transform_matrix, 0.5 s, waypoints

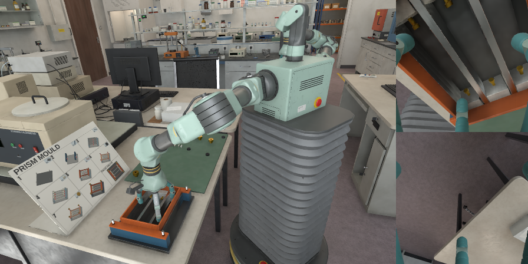R 284 -299 373, 0 0 -100, 72 70 0, 142, tips 0 -82 147, 71 41 147, -71 41 147. L 60 656 75, 2 1 -100, 77 64 2, 121, tips 0 70 148, 59 -34 148, -59 -34 148. Base. Camera -598 861 692, 76 -47 -44, -55 -84 -6
right matrix: -0.698 0.716 -0.001 0.284 0.716 0.698 0.000 -0.299 0.001 -0.001 -1.000 0.373; gripper: 0.142; thumb: 0.000 -0.082 0.147; index: 0.071 0.041 0.147; middle: -0.071 0.041 0.147
left matrix: -0.638 0.770 0.018 0.060 0.770 0.638 0.010 0.656 -0.003 0.020 -1.000 0.075; gripper: 0.121; thumb: 0.000 0.070 0.148; index: 0.059 -0.034 0.148; middle: -0.059 -0.034 0.148
base: 0.000 0.000 0.000

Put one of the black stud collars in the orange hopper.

right matrix: -0.698 0.716 -0.001 0.284 0.716 0.698 0.001 -0.299 0.002 0.000 -1.000 0.373
left matrix: -0.638 0.770 0.017 0.060 0.770 0.638 0.010 0.655 -0.004 0.020 -1.000 0.108; gripper: 0.112; thumb: 0.000 0.065 0.148; index: 0.051 -0.030 0.148; middle: -0.051 -0.030 0.148
